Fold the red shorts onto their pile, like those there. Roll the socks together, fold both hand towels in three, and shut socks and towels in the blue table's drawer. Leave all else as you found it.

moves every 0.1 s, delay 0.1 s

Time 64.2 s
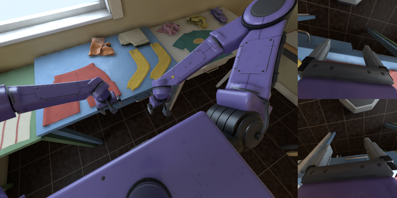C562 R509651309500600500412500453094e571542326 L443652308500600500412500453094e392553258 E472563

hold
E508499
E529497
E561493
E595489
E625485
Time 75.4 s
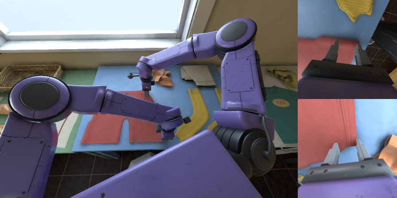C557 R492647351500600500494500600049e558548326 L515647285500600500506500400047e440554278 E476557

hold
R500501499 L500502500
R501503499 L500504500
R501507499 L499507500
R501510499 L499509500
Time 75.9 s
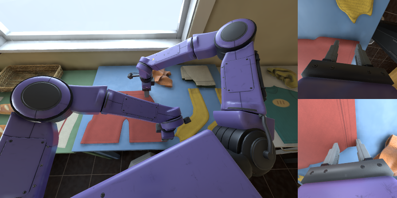C557 R492648351500600500494500600049e558548327 L515648285500600500505500400047e441554278 E476557

R501511499 L499511500
R501511499500500500497 L500511500e499512503
R501510499 L500510500e497513503
R501508499 L499508501e496514503
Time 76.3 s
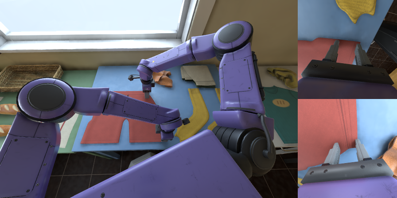C557 R492651351500600500494500600046e558550327 L515651285500600500505500400047e441556279 E476557

R500505500 L499505501e497510502
hold
hold
hold
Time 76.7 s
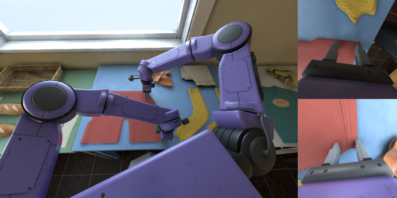C557 R492652351500600501494499600046e558550328 L514652286500600500505500400047e440559280 E476557

R500504499500500500493 L499504502500500500492
R501504498500500500490 L499504503500500500490
R501504497 L499503504500499500490
R501504497499500500490 L499503504500500500490
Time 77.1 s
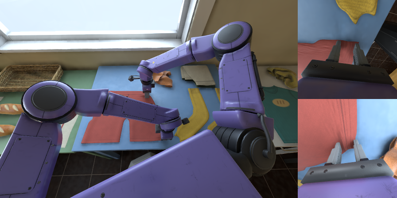C557 R492652351500600501494499600036e558550328 L514652286500600500505500400037e440559280 E476557

R501504496499500500490 L499503505
R501504497499500500495 L500503505501500500490
R501504496 L500503504501500500494
R501504497499500500494 L500503504500500500490
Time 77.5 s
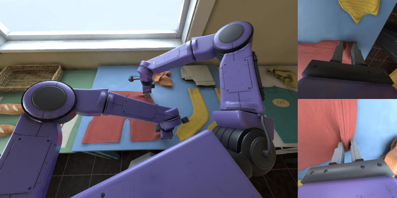C557 R492652350500600501494499600022e558550327 L514652287500600500506500400022e440559280 E476557

R501504496 L500503504500500500500
R501504497499500500493 L499503504500500500494
R501503496 L499503505
R501503496500500499496 L499503504500500500496
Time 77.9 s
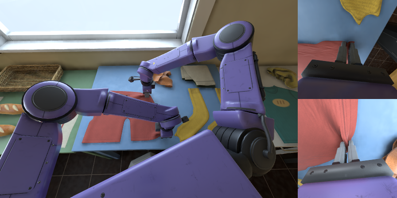C557 R492652349500600501494499600011e559550327 L514652288500600500506500400011e440560280 E476557

R501503496 L499503505
R500503496 L500503504500500500495
R500503497499500500500 L500502505500500500495
R501503497 L500502504
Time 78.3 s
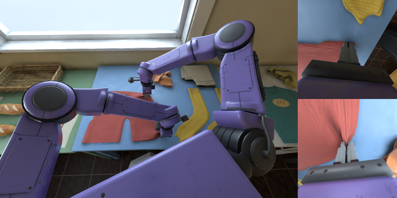C557 R493652348500600501494499600008e558549327 L514652289500600500506500400004e440560280 E476557

R501503497
hold
L499502501501500500490
hold
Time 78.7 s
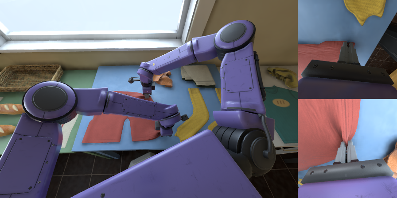C557 R493652347500600501494499600008e559549327 L514652289500600500506500400003e440560280 E476557

hold
hold
R500499499 L499497501
R500495499 L499490501500500499500
R500490500 L498482501500500498500
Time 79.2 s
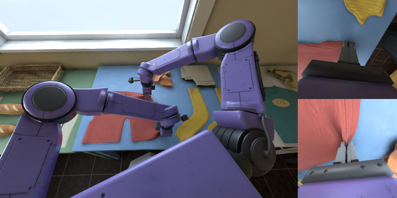C557 R493651347500600500494500600006e559549327 L514651289500600500506500400003e439559280 E476557

R499484500 L498474500500500497500
R497480500 L495469500500500497500
R495478499e499487495 L493466499500501496500
R494478500 L490464500500500496500
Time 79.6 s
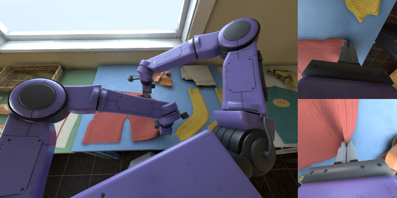C557 R492647347500600500494500600006e560546325 L513643290503600501506500400003e434555278 E476557

R492478500 L488464500500500495500
R491478500 L485464499500500496500
R490478499 L483466499500500496500
R488479499 L481466499500500496500
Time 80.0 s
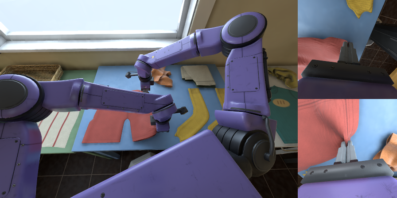C557 R490641347500600500494500600006e559543324 L510633289508600501506500400003e427551277 E476557

R487480499 L479468499500500496500
R485481499 L476469499500500496500
R484482500 L474471499500500495500
R483482500 L472473499500500495500
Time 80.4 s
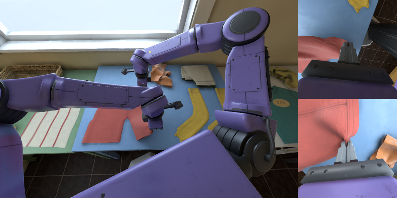C557 R486633346500600500494500600006e557540323 L503622289513599501506501400003e414546271 E476557

R482483499 L471474499500500496500
R481485499 L469476499500500496500
R480486499 L467477499500500496500
R479488499 L466480499500500496500
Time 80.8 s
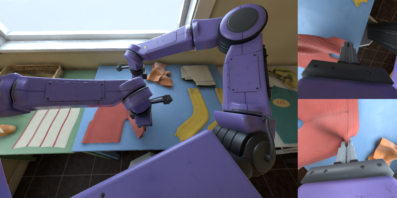C557 R480628346500600500494500600006e552539323 L493613289518598502506501400003e402545265 E476557

R478489499 L464482499500500496500
R477490499 L463484499500500496500
R477491499 L462486498500500496500
R476492500 L462488498500501496500
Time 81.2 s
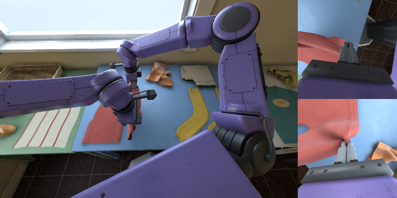C557 R473624346500600500494500600006e547538322 L482608289523597502506501400003e390546256 E476557

R475494499 L461490498500500496500
R475496499 L460493498499500496500
R476497499 L459495499500500496500
R475498499 L459498499500500496500
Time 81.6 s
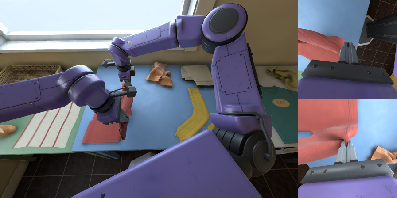C557 R466623346500600500494500600006e541539322 L471605288527596502506501400003e382548247 E476557

R476499500 L460500499500500496500
R476501500 L460503498500500496500
R476502500 L460505498500500496500
R475505499 L461508498500500496500
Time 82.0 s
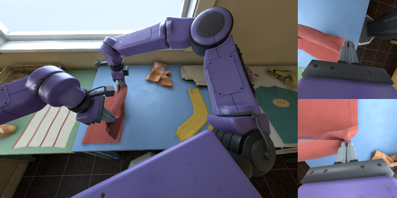C557 R458622346500600500494500600006e533541322 L457604288533594502506501400003e372553232 E476557

R476506499 L461510498500500496500
R477507499 L462512498500500496500
R478508500 L462514499500500496500
R478509500 L464516499500500496500
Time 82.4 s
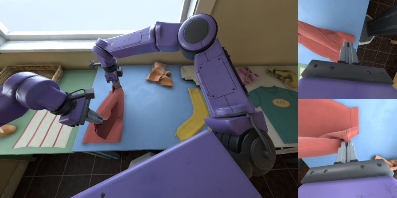C557 R450624345500600500494500600006e525545321 L444608287537593503506501400003e368558221 E476557

R478511500 L465518499500500496500
R479512500 L467520498500500496500
R480514500 L468522498500500496500
R482515500 L470525498500500496500
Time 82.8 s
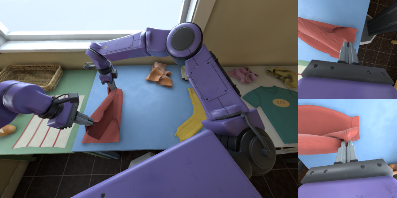C557 R443628345500600500494500600006e518549320 L433613287542591503506501400003e366563213 E476557

R483516500 L471526499500500496500
R485516500 L474526499499500496500
R487515500 L478524499500500497500
R490512500 L483521499500500498500
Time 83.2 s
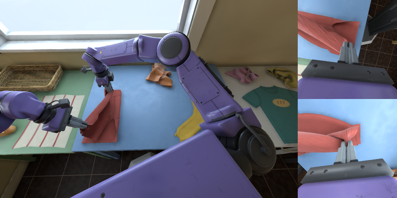C557 R438633345500600500494500600006e513554318 L424621287547588503506500400003e365567208 E476557

R493509501 L488516498500500498500
R496506500 L493510499
R499503501 L497505499
hold
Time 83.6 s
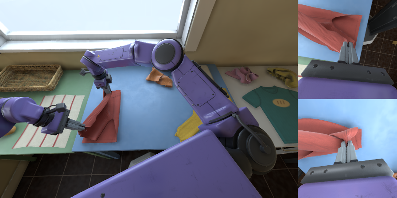C557 R435636345500600500494500600006e511557318 L421626286549587503506500400004e365569206 E476557

hold
hold
R503497501 L502496500500500498500
R505494501501500499500 L504493500500500496500
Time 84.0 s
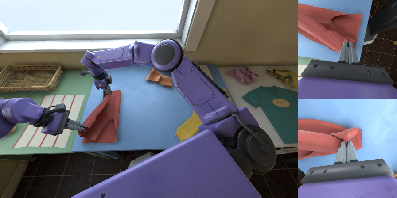C557 R435636345500600500494500600006e511557318 L420627286549587503506500400004e365569206 E476557

R508490501501500497500 L508488500500500492500
R511487501501500496500 L511484500500500489500
R514484501501500495500 L514480501500500486500
R516483501501500494500 L517477501500500484500
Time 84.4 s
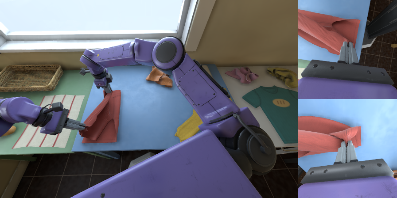C557 R438633345503600500495500600006e512554318 L423623287558582503506500400003e365569205 E476557

R518482500501500494500 L519476501501500483500
R519482500500500493500 L521475501501500483500
R519481500500500494500e504482496 L521476501501500483500
R519482500500499493500 L522475501501500483500
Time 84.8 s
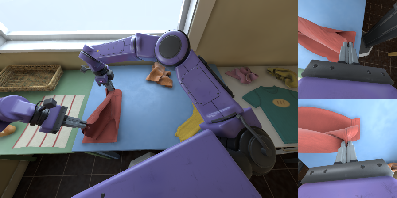C557 R443627344510600501495500600006e514549317 L429616287571570504506500400003e365570205 E476557

R520482500501500492500 L523475501501500483500
R521482499501500490500 L523475501501500483500
R522481500501500488500 L525474501501500483500
R522481500501500488500 L526473501501500484500
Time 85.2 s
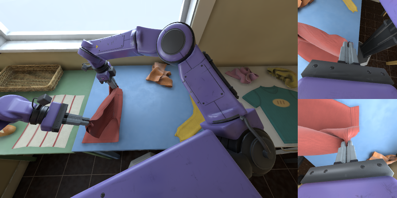C557 R450621345519598502495500600006e514544315 L436608287583556505506500400003e365571205 E476557

R522483499500500487500 L528471501500500484500
R523485499500500487500 L529472501500500485500
R523489499500500488500 L530473502501500485500
R522492500501500489500 L530476502501500485500
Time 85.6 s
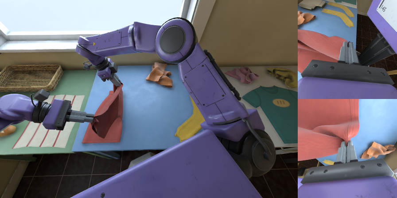C557 R456617344531595502494500600006e513542313 L444600288590543505506500400003e365571206 E476557

R521499500501500490500 L529482502501500485500
R520503500501500491500 L529488501501500486500
R519509500500500492500 L527496501501500489500
R518513500500500493500 L527504500501500491500
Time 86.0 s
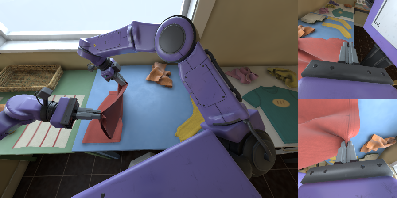C557 R463617344542591503494500600006e513540311 L454594288596527505506500400003e365572210 E476557

R517517500500500493500 L525511500500500493500
R516518500500500494500 L522516500500499494500
R513517500500500495500 L518517500500499495500
R510514500500500496500 L514515499
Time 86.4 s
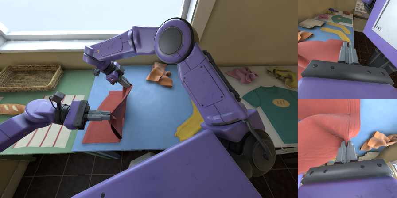C557 R468622344548588503494500600006e513541312 L462599288598519506506500400003e365575214 E476557

L509510499500500498500
hold
R501501500
hold
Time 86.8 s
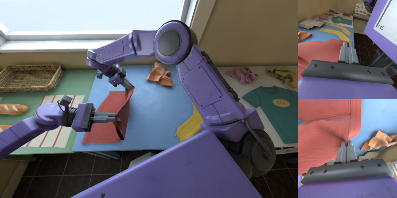C557 R470624344550587503494500600006e513542313 L464601288598518506506500400003e365577215 E476557

hold
hold
hold
hold
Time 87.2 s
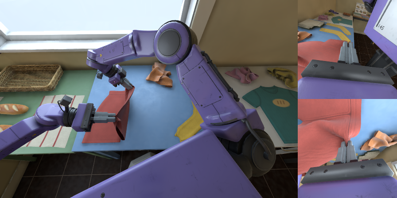C557 R470624344550587503494500600006e513542313 L464601288598518506506500400003e365577215 E476557

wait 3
R499501500 L497502500
R497502499 L494505500
R495504499 L490510500501500499500
R493505499500500501500 L486513499
R492507499 L482517499500500498500
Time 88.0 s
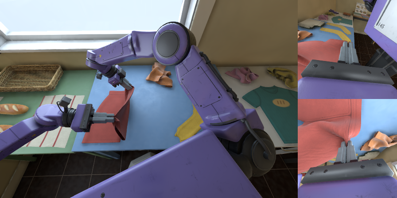C557 R468625344550587503494500600006e511544313 L461603288598517506506500400003e365577214 E476557

R490508498500500502500 L480519499
R490508498 L479520499500501499500
R489508498500500502500 L478520499500501499500
R490508499 L478520499
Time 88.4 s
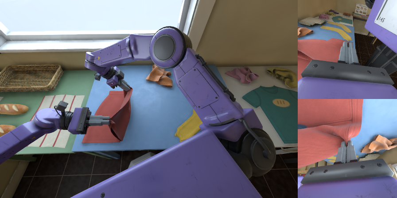C557 R465628344548587503494500600006e510546313 L455610288599516506506500400003e365579212 E476557

R490508498500500502500 L478520499500500498500
R490508498 L478520499
R489508498500500502500 L478520499
R489509498 L478521499500500499500
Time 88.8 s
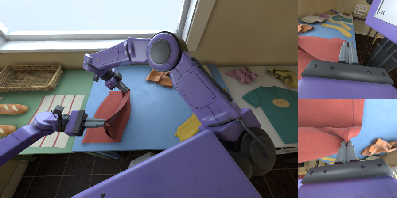C557 R462630343547588502494500600006e508549312 L448616288599514506506500400003e365581210 E476557

R490509499500500502500 L478520499
R490508499 L478520499500500498500
R490508499500500502500 L478520499
R490508498 L478521499
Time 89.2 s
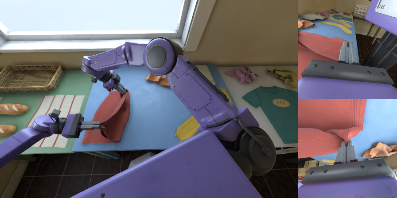C557 R459633343545589502494500600006e505552312 L440622287599512506506500400003e366582210 E476557

R490508498500500502500 L478521499500500499500
R490508498 L478520499
R490508499500500502500 L479520499500500498500
R490508499 L480519499
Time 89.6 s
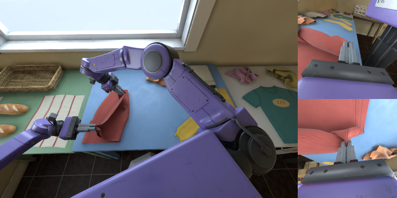C557 R456635342544590502495500600006e504554312 L434628287599511506506500400003e366583210 E476557

R491507499 L482517499
R493506499501499501500 L485514499500501499500
R495504500 L488511499
R497503500 L493507499
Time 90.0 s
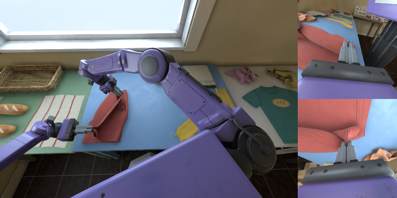C557 R453638342543590503494500600006e502558311 L428634287599509506506500400003e366586212 E476557

R498501500500500501500
L499501500500500500500
hold
hold
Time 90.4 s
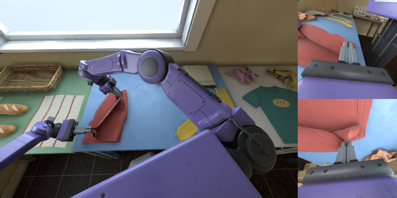C557 R452638342542591503494500600006e501558311 L427635287599509506506500400003e366586213 E476557

R498500500500500501500 L497502499
R496501499500500502500 L493504499500500499500
R494501498 L490506499500500498500
R493502498500500503500 L490506499
R492501498500500503500 L490507499500500498500
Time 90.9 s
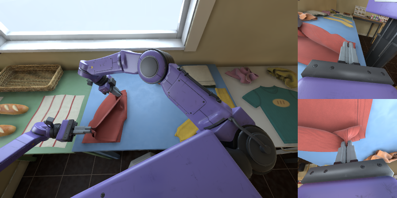C557 R451639341541591502494500600006e501558310 L425636287600508506506500400003e366587213 E476557

R493501498500500503509 L490507499500500498500
R494500498500500503500 L490506499
R495499499500500503516 L490505499
R495498499500500503500 L491504499501500499500
